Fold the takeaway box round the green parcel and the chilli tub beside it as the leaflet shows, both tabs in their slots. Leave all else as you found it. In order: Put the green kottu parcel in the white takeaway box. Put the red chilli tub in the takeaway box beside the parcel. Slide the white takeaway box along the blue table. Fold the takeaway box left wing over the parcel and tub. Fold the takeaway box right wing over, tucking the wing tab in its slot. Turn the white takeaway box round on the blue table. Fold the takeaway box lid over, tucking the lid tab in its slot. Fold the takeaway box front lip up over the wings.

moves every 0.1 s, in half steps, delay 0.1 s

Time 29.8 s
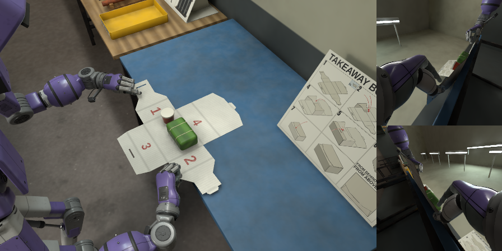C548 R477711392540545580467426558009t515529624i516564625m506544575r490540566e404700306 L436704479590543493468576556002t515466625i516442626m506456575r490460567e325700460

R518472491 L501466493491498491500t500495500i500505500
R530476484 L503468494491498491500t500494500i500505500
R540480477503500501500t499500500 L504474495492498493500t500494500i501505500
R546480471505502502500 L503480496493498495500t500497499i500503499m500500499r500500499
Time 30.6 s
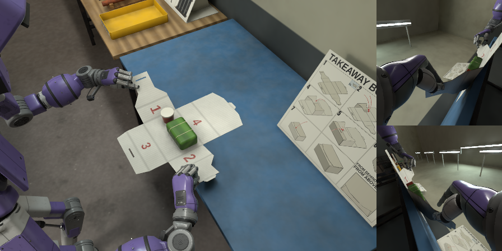C548 R492700382541539582469421553010t515529624i516564625m506544575r490540566e414696307 L437695477593536492472583549000t515461625i517450625m506456572r490460563e325701457

R536472470514506504500e519490501 Lt501490497i501504498m500500497r500500497
R531476472512504505500 L500500500t501493498m500500497r500500497
R520484482508502502500 Lt501494498i501505498m500500497r500500497
R510490490505502502500t501500500 Lm500500497r500499497
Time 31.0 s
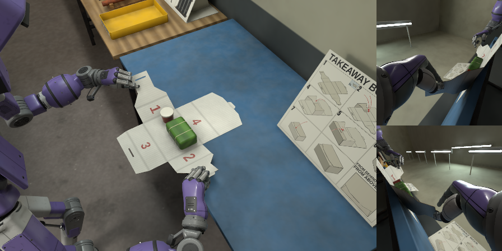C548 R498695377542533584473416547010t514529625i516564625m506544575r490540566e417694307 L437695478593536492472583548000t515460624i517448625m506456568r490459560e325701457

R504496495 Lm500500497
R502500499 Lt500494498r500499499
Rt500504500i500497500
Rt500506500i500495500
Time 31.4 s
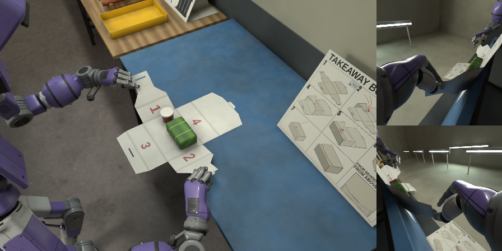C548 R499694376543533584474415546009t515530625i516563626m506544575r490540566e418694308 L437695478593536492472583548000t515460624i517448625m506456565r490458558e325701457

Ri500495500
Rt500506500i501495500
Rt500505500i501495500
Rt500506500i501495500
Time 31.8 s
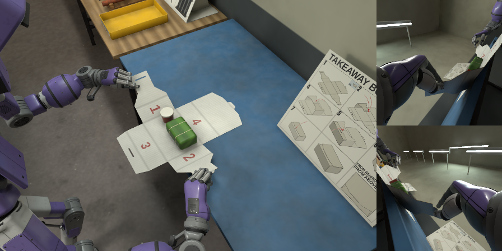C548 R499694376543533584474415546000t515537625i516557626m506544575r490540566e418694308 L437695477593536491472583548000t515460624i517448625m506456565r490458558e325701457

Rt500506500i500494500
Rt500503499i500497499m500500499
Rt500507497i501493497m500500498r500500498
Rt501513495i502488495m500500497r500500497
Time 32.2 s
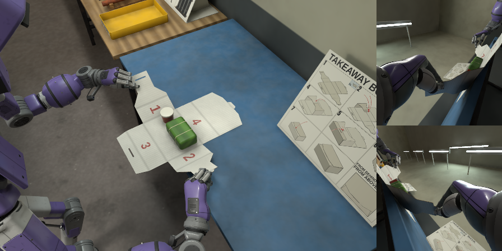C548 R499694376543533584474415546000t515540625i516553625m506544574r490540566e417694308 L437695478593536492472583548000t515460624i517448625m506456565r490458558e325701457

Rt502516494i503485494m500500497r500500497
Rm500500497r500500497
Rm500500497r500500497
Rm500500497r500500497
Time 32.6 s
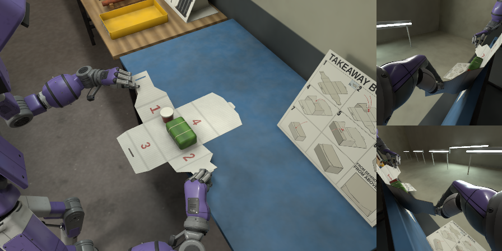C548 R499694376543533584474415546000t515541624i519552625m506544570r490540562e418694308 L437695478593536492472583548000t515460624i517448625m506456565r490458558e325701457

Rm500500497r500500497
hold
R497496504494498497500m500500497r500501497
R495490507486500491500
R491478516471500484500m500500497
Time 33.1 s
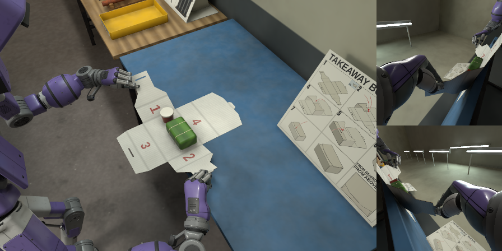C548 R499694376543535583472417549000t516541624i519552625m506544566r490541558e418693306 L437695478593536492472583548000t515460624i517448625m506456565r490458558e325701457

R485470524458500477500m500501498r500501499
R484464529448500471500e520450440
R483462532445500468500e532432437
R481460533445500468500t502515495m500500499r500501499
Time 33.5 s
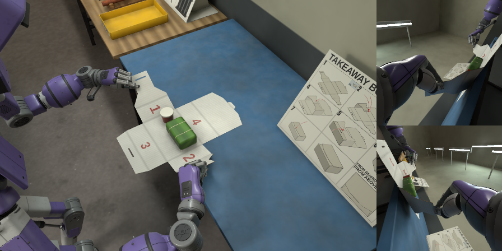C548 R496688381551551569460443572000t515541624i519552625m506545563r490542556e422683295 L437695478593536491473583548000t515460624i517448625m506456565r490458558e325701457

R480460535442500467500
R477464537443498469500
R476466540446498470500
R473470546443500469500
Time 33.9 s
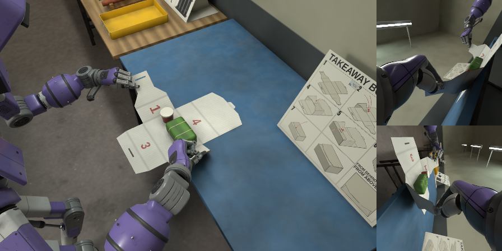C548 R492681388565561545451488586000t516542624i519553626m506545563r490543556e433667291 L437695478593536492472583548000t515460624i517448625m506456565r490458558e325701457

R472474549443500469500t503514494i501485493
R478480544445500468500 Lt502494498i501506498m500499499r500499500
R483488532447500469500
R497504504448502471500
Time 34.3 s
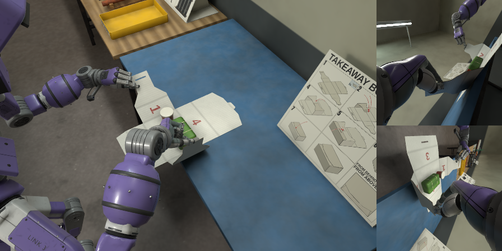C548 R487676397579558520453536581000t517542624i522552625m506545563r490543556e445664306 L437695478593536492472583548000t515460624i517448625m506456564r490458557e325701457

R513524477452502473500
R525544457452500473500
R529558448453500475500i498484493
R527566449456500476500
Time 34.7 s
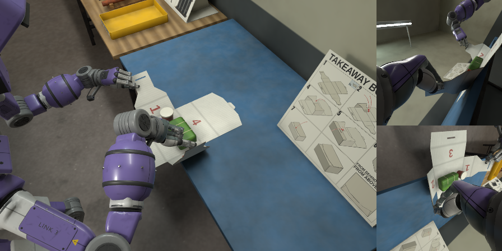C548 R491681391590544501465570562000t518542624i522552625m506545563r490543556e447663308 L437695478593536492472583548000t516461624i517448625m506455564r490457557e325701457

R522566456458500477500
R515552469468500483500t500509496i493494497
R510536481478500489500
R505520488488500495500t503503499i496497498m500500502r500500502
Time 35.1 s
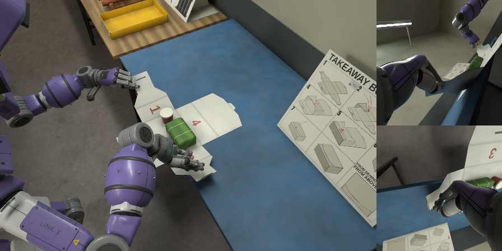C548 R496693382595529492477588541000t511550621i520546623m506545563r490543556e446665308 L437695477593536491472583548000t516461624i517448625m506455564r490457557e325701457

Rt506494502i499505501m500500503r500499505
R500502500t507487503i498512502m500500507r500497509
Rt507487504i498513503m500499509
Rm500499508r500499505
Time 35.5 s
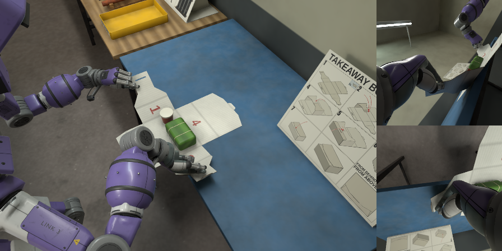C548 R496695381596527491478590538000t509544621i518550623m506544568r490540563e446665308 L437695477593536491472583548000t516461624i517448625m506455564r490457557e325701457

Ri499505501m500500502
Rt501498500m500500502
Rm500500501
R496496500t500494500i499505500
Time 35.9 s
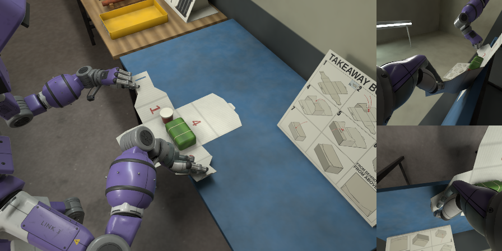C548 R496695381596527491478590538002t515535624i516559626m506544574r490540566e446665308 L437695477593536491472583548000t516461624i517448625m506455564r490457557e325701457

R488490499
R478482498
R468476495
R460472492505502504500
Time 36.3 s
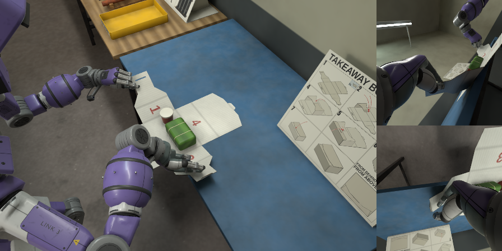C548 R492691381596527491478590538009t515529625i515564626m507544574r490540566e446665307 L437695477593536491472583548000t516461624i517448625m506455564r490457557e325701457

R459474490512504510500 Lt500494498
R469482489527506522500
R485492490543508534500
R497498490554510546500
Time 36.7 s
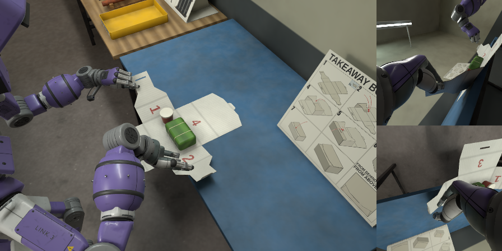C548 R485688379590543494467577555010t515529625i515564626m507544574r490540566e443662300 L437695478593536491473583548000t516461624i517448625m506455564r490457557e325701457

R502502490562512553500
R503504489569512556500
R504504486571512557500
R506504486570514555500
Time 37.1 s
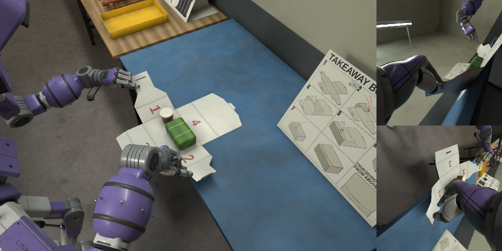C548 R484690377566574516452526584010t515529625i515564626m507544574r490540566e435657286 L437695477593536491473583548000t516461624i517448625m506455564r490457557e325701457

R509506486570514555500
R510510485568514552500
R510514485566512547500
R506520486563510532500e451578506
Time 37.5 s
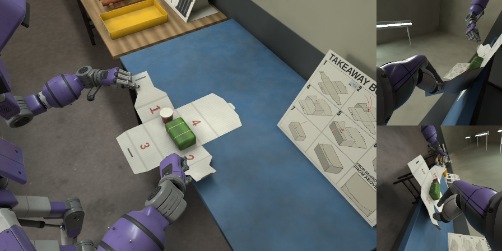C548 R484692376538578549461466586010t515529625i515564626m507544574r490540566e427660280 L437695477593536491473583548000t516461624i517448625m506455564r490457557e325701457

R501526486564510518500e437602518
R499532485561510504500
R499536485556510495500
R499532489545510492500
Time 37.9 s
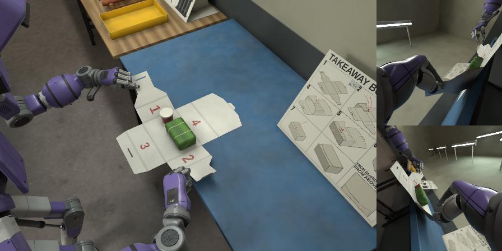C548 R484696374538552576470429563010t515529625i515564626m507544574r490540566e413682287 L437695477593536491472583548000t516461624i517448625m506455564r490457557e325701457

R497522495530508493500e460566553
R499512498517504498500e477540537
R500506500e492516515
hold
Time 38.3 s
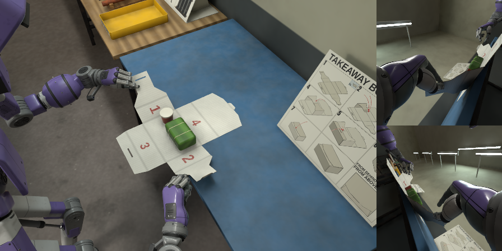C548 R484699373542539582470421553010t515529625i515564626m507544574r490540566e407691294 L437696477593536491472583548000t516461624i517448625m506455564r490457557e325701457

hold
R502502504
R505506509503500501500t500504500i500497500
R511510517506502503500t500504499i500496499
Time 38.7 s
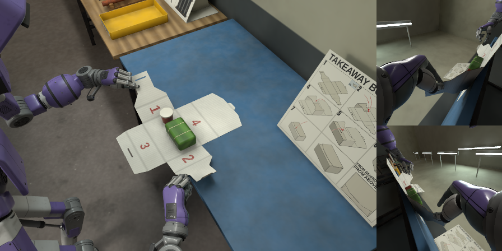C548 R485699374542539582470421553009t515530625i515563626m507544574r490540566e408692295 L437695477593536492472583548000t516461624i517448625m506455564r490457557e325701457

R517512523506502503500t501510498i502491498m500500498r500500498 Li501507497r500500499
R519510524504500503500t500501500i500499500m499500500r500500501
R518508522t500505499i500495499m500500499r500500499
R514506518t499498501i499502501m500500501r500500501
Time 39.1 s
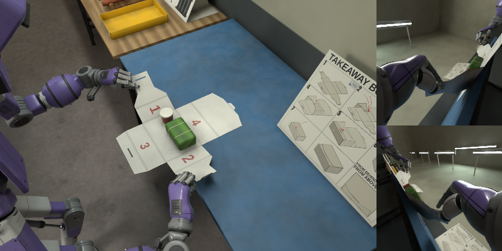C548 R488701379541537583472418550000t515536624i516558625m506544574r490540566e411694301 L437695477593536492472583548000t516461624i517449625m506455564r490457557e325701457

R509504513500502500500t500502499i500498499
Rt500499501i500501501
Rt500503501i500498501
Ri500498501
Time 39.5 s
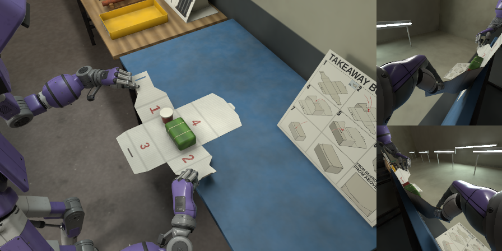C548 R490702381542537583472418550000t515536624i516557626m506544574r490540566e412695303 L437695477593536492472583548000t516461624i517449625m506455564r490457557e325701457

Rt500505500i501495500
Ri501495499
R500498500t500508497i501492497m500500499r500500499 L500498500503500501500
R497490506493500495500t501514494i502486494m500500497r500500497 L503492494509500504500
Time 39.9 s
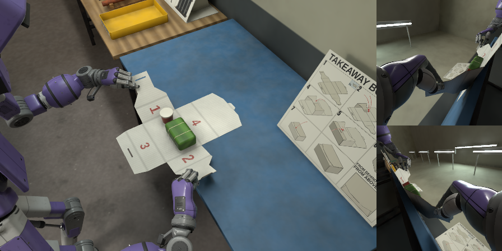C548 R490702380542537583472418551000t515540625i516553625m506544574r490540566e412695302 L437695477593536492472583549000t516461624i517449625m506455564r490457557e325701457

R493478513483500489500t502518493i503484493 L507484487519500510500
R486460525467500481500m500500497r500500497e513460452 L513472477535500520500
R480448535455502474500t502516494m500500497r500500497e531434434 L520462465551500527500
R475448543446502472500i502484493m500500497r500500497e549412431 L526458455559502530500t501492498
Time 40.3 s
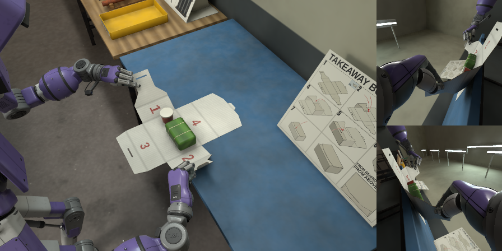C548 R487694385548549573463436567000t516542624i518553625m506544570r490540562e415686293 L439690473587549503462563567000t515461624i517449625m506455564r490457557e321693469

R473454548445500468500m500500497r500500497e567392444 L528462446562502531500m500500499
R473460546446500467500e574388465 L525466446558500528500t501490497i501508497
R474470541453500471500i496484493m500500497r500501497e567408489 L525474448554500525500t502489496i502510496
R471478540455498467500e552454517 L525482448557500522500t502488495i502512495r500500499
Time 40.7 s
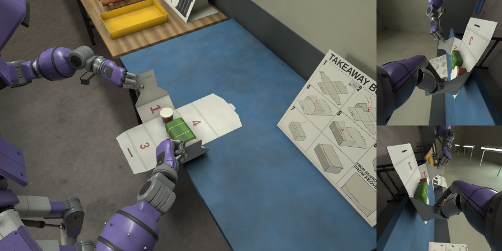C548 R482687394562560551453477585000t519542624i525552625m506544566r490541558e430665286 L445684463575561527454520586000t515460624i517448625m506455563r490457557e330679485

R473484544454498461500i495484492m500500497 L527486449562500515500t502486495i503514494
R474490545457498453500m500501498r500501499 L527494449567504507500t502485494i503516493
R474494545460496446500 L528502446572506503500
R477500542465494446500t504516494i502485494m500501499r500501499 L524508451570510499500
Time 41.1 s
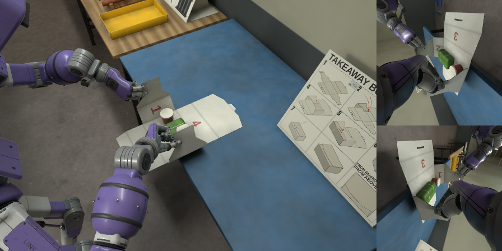C548 R477684403580550535451520585000t515541624i517552625m506545563r490542556e437668297 L450682453572546552455473585000t516460624i518449625m506455563r490457556e350682483

R476506540464492445500 L523512449570514499500i502515493
R477510537464486445500 L519520456569518502500
R479516534465482446500 L518526461567522503500t501489496i502509496m500500499r500499500
R482520530465480451500 L516530466565528504500t501491497i502508497
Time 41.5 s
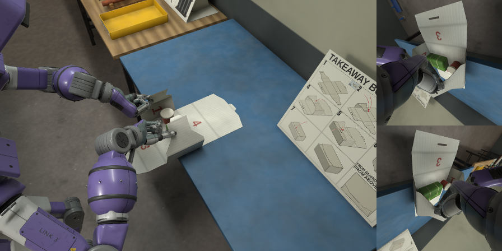C548 R473685411591523533460559570000t516541624i517552625m506545563r490542556e440675309 L455685443579517559466433566000t516461624i517449624m506455563r490457556e362683478

R485520526467478454500 L515532469563532507500t501493498i501506498
R488522520469474460500 L512534476561534513500t500491497i500508497
R491520514471474468500 L509534484557536517500t500493498i500507498
R494520510472474472500 L508536489553540519500t500491497i501508497
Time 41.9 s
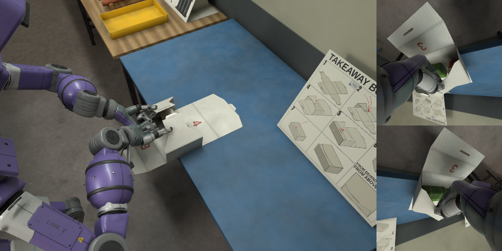C548 R470689416589504546471584547000t516541624i517552625m506545563r490542556e442675313 L458691437591501541485407535000t516461624i517449625m506455562r490456556e367680478

R496520509472472474500 L506538494551544523500t501489496i502510496
R497520506474472477500 L504532498542538523500t501487496i502512495
R497518504475470479500 L501524502531530520500t501485495i502513494
R499518503474470482500t502517493r500501500 L501516502518520513500t501487496i502511495
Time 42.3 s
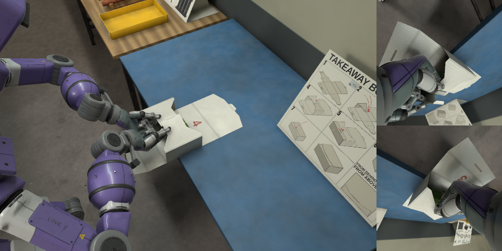C548 R469693418577500564481595524000t517541624i517552625m506545563r490542556e444671312 L459698435598507516506400505000t516460624i517449625m506455562r490456556e369674482

R501518502476470485500 L501508502508510507500t501490496i502510496
R501516502480474488500 Lt500494498i501505498
R503510501485482492500 Lm500500501
R501506502492490498500 Lr500501501
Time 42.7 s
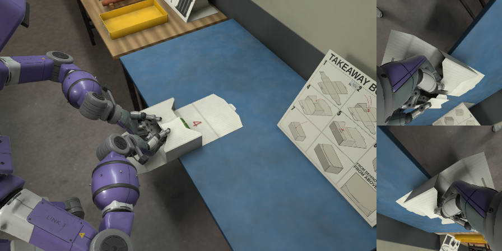C548 R468696419565503576487599507000t517541624i517552625m506545563r490543556e446667311 L459699436599510512510400501000t516460624i517449625m506455563r490456556e369672483

R500502500497496499500
Rt501516493i503485493
hold
hold
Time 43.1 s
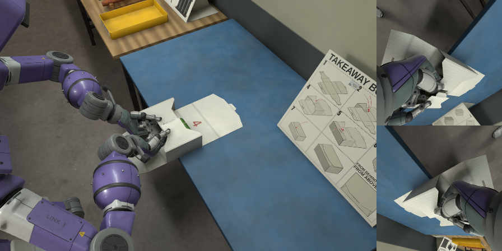C548 R468696419563504577487599505000t517542624i519553625m506545563r490543556e446666311 L460699436599510512510400501000t516459624i517450624m506455563r490457557e369672483

hold
R501500497 L503500496
R502500495 L503500494i501505498
R503500494 L502500492
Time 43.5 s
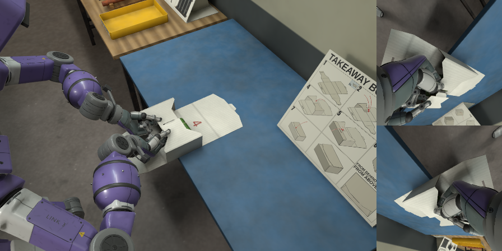C548 R468696419563504577487599505000t518542624i519553625m506545563r490543556e446666310 L460699435599510512510400501000t516458624i517451624m506455563r490457557e370673483

R503500494 L503500494
hold
R501500497 L501500497
hold
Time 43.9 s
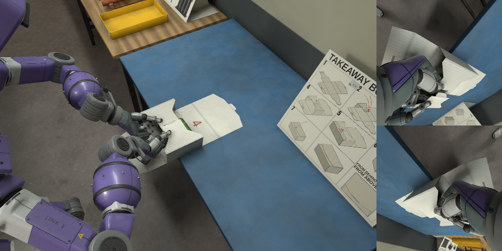C548 R469696418563504577487599505000t518542624i519553625m506545563r490543556e446666309 L460699434599510512510400501000t515460624i517449624m506455563r490457557e371673482

R500500500
hold
hold
R499502503
R497504504
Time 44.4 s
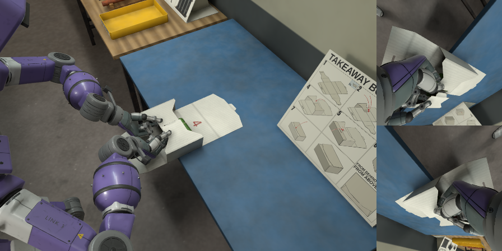C548 R469696418563504577487599505000t518542624i519553625m506545563r490543556e446666309 L460699434599510512510400501000t515460624i517448625m506455563r490457557e371673482

R497506504
hold
R498504501
R497504504
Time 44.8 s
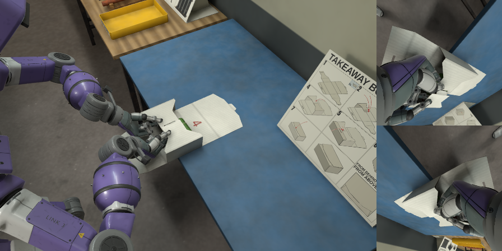C548 R468697418563504577487599505000t518542624i519553625m506545563r490543556e446666310 L460699434599510512510400501000t515460624i517448625m506455563r490457557e371673482

R495504507
R494504510
R494506510
hold
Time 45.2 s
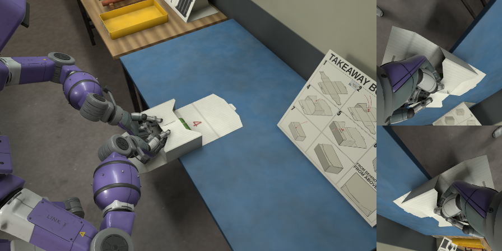C548 R468698420563504577487599505000t518542624i519552625m506545563r490543556e446668312 L460699434599510512510400501000t515460624i517448625m506455563r490457557e371673482

R499504503
hold
hold
Rt501514495i500487494 Lt502495498i501506498
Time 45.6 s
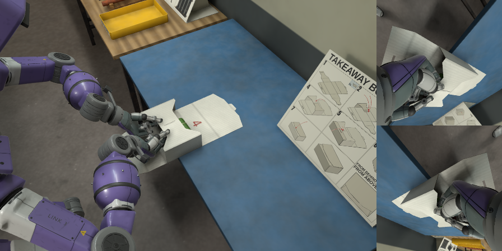C548 R467699420563504577487599505000t517540624i518552625m506545563r490543556e446668312 L460699434599510512510400501000t516461624i517448625m506455563r490457557e371673482

Rt500506498i499494498 Lt500498499i500502499
Rt500499500i500501500 Lt500501500i500499500
Li500499500
Rt500499500i501502500 Lt500502500i500498500
Rt500499500i501502500 Lt500502500i500498500
Rt500496500i500505500m500500501 Lt500504500i499495500
R500500500t499495499i498505500m500499505r500498504 Lt500504500i499495500m500501505r500502504
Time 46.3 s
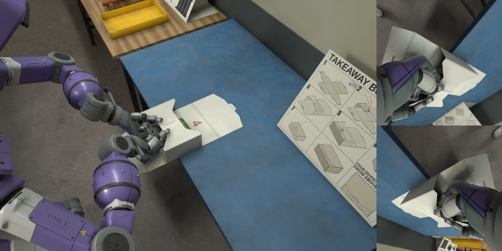C548 R467699421563504577487599505000t517538624i520555625m506545563r490543556e446668312 L460699434599510512510400501000t515463624i517445625m506455563r490457557e371673482

Rt498496500i497505501m500498507r500497506 Li499495500m500501504r500501505
Ri497503500m500499507r500497507 Lm500502505r500501505
Rm500500506r500499506 Lm500500506r500501505
R497500495500498500500m500500502 L494500501r500501504
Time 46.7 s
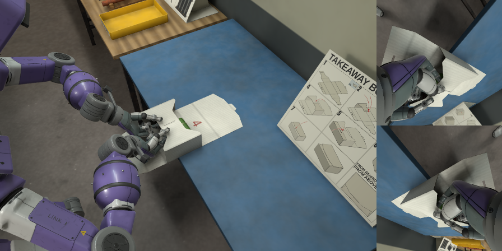C548 R467699421563504577487599505004t516533624i516560625m506543571r490540563e446668312 L460699434599510512510400501003t515467624i516440625m507457569r490459562e371673482

R492500489500496500500m500500502 L486500499
R483500477500490500500r500500501 L471500497m500500502
R476498463500482500500t499498500i499502500m500500502 L457500496497498499500t499503500i499497500r500500501
R478492442495476498500t500496500i499504500 L452494491488490499500t500509500i499492500
